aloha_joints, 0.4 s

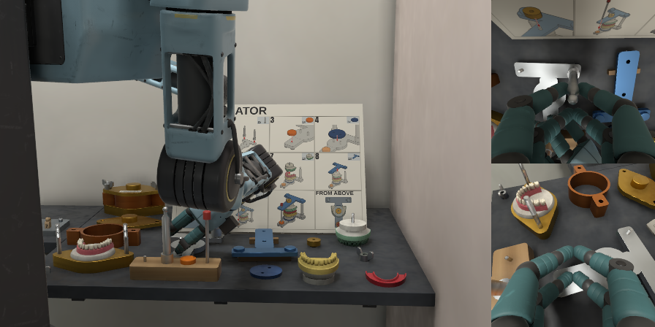R joints 1 -6 -26 82 44 -82 1, 312 95 40, -25 71 -66, 94 34 0, 0, tips 19 -6 130, 19 8 130, -19 6 129, -19 -7 130. L joints 68 32 -99 98 -112 73 16, 419 99 93, 0 0 -100, 58 -81 0, 8, tips 18 12 130, 19 -12 130, -19 -5 130, -19 6 130. Torso joints 873. Base. Camera -428 -743 398, 73 65 -19, 66 -75 -1
[1.187, 0.565, -1.731, 1.703, -1.958, 1.269, 0.278, 0.07, 0.018, 0.012, 0.130, 0.019, -0.012, 0.130, -0.019, -0.005, 0.130, -0.019, 0.006, 0.130, 0.012, -0.104, -0.449, 1.427, 0.763, -1.426, 0.013, 0.00, 0.019, -0.006, 0.130, 0.019, 0.008, 0.130, -0.019, 0.006, 0.129, -0.019, -0.007, 0.130, 0.873, 0.000, 0.000, 0.000]

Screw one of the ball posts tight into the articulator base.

[1.272, 0.616, -1.834, 1.743, -1.910, 1.198, -0.781, 0.00, 0.018, -0.002, 0.124, 0.019, 0.009, 0.120, -0.019, 0.014, 0.119, -0.019, -0.014, 0.119, 0.015, -0.105, -0.448, 1.406, 0.762, -1.416, 0.003, 0.00, 0.019, -0.004, 0.129, 0.019, 0.004, 0.129, -0.019, 0.005, 0.128, -0.019, -0.005, 0.129, 0.873, 0.000, 0.000, 0.000]
